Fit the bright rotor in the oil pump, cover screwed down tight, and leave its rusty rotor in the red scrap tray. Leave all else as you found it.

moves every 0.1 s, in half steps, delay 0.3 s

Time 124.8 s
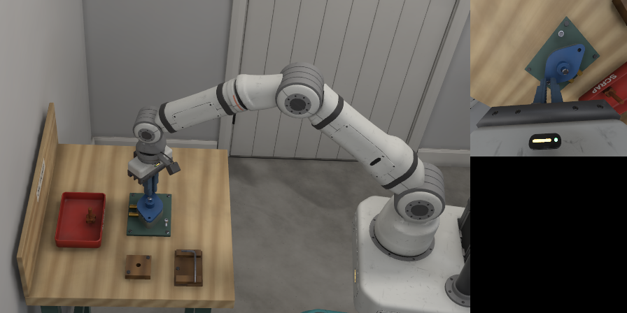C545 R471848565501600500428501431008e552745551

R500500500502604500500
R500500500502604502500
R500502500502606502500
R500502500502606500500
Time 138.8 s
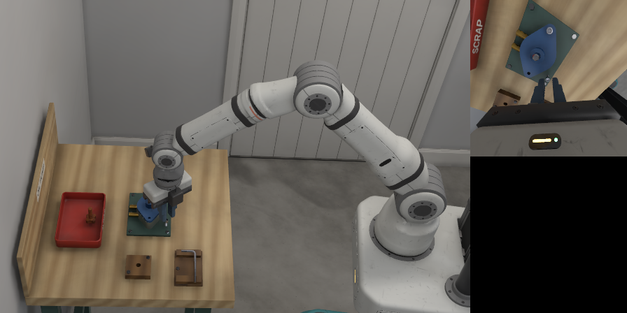C545 R483848545501600500579499562015e559736541

R498518498
R498520498
R500514500
R502508500
hold
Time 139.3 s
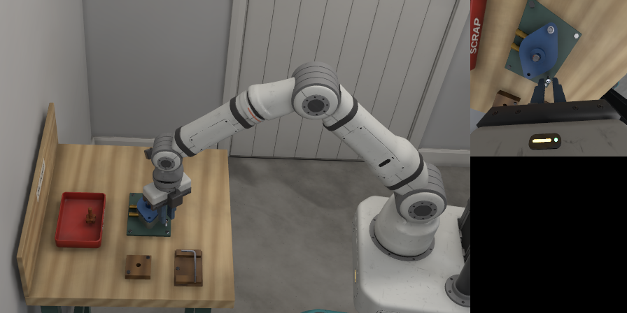C545 R483851545501600499579500562015e558737542

hold
R500498500500500502485
hold
R500500500500500500500
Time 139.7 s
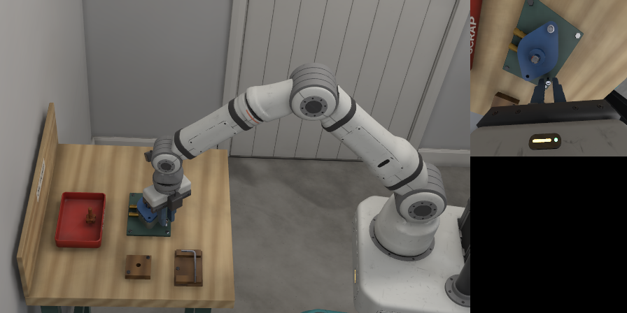C545 R483852545501600499579500561015e557738542

hold
hold
hold
R500488500
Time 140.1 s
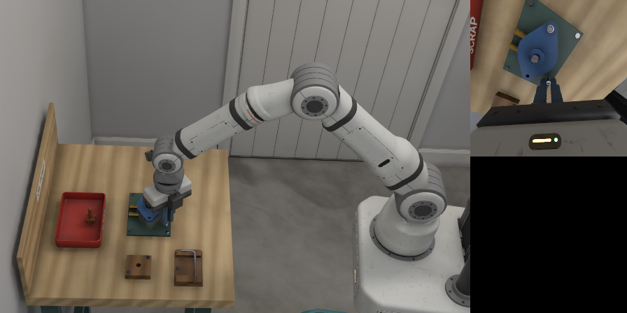C545 R483852545500600499579500561008e557738542

R500474500500498500500
R500458500500488500500
R498450500500476500500
R486460497500462500500
R474478497500452500500
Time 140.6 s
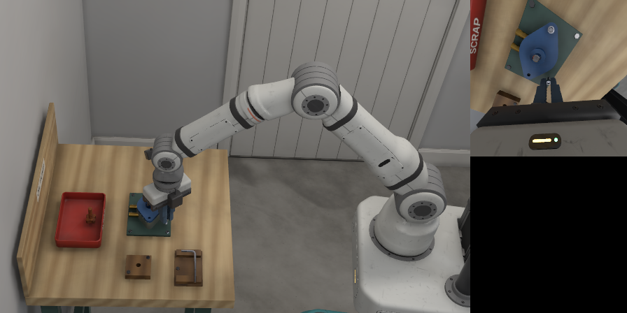C545 R483850545500600499579500562008e558737542

R460492496500442500500
R454500495500438500500
R464508496500454500500
R478514497500478502500
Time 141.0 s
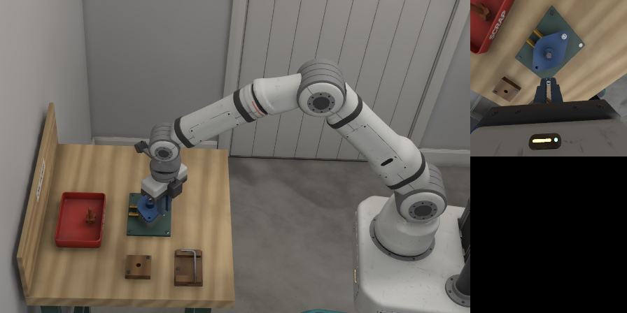C545 R480842545500600500560500580008e559735541

R490508499500492502500
hold
hold
R502500500
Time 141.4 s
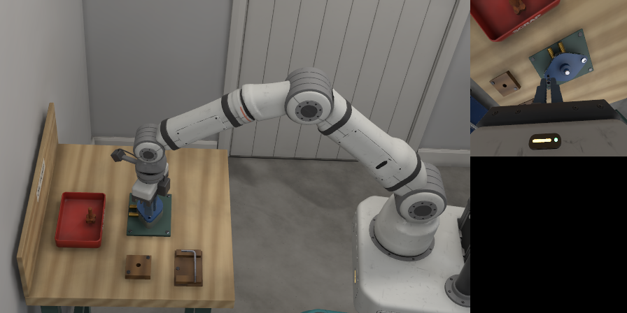C545 R473843544500600500531500595008e554741541

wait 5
R500502500
R500504500
R500508500
R500508500
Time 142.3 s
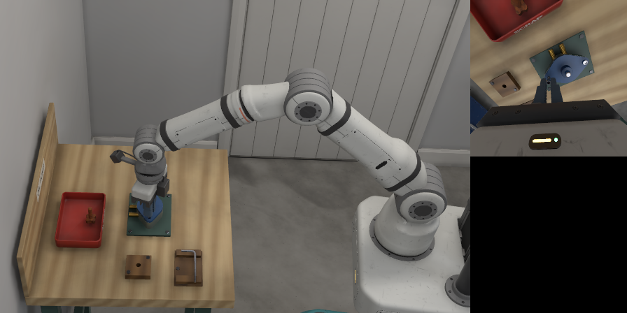C545 R472843544500600500530500595008e554741541

R500508500
R500508500
R502510500
R502510500
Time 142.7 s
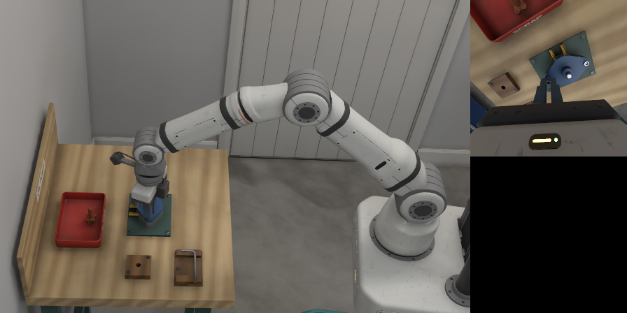C545 R472845544500600500530500595008e554742541

R500506500
hold
hold
R500500500500544500500
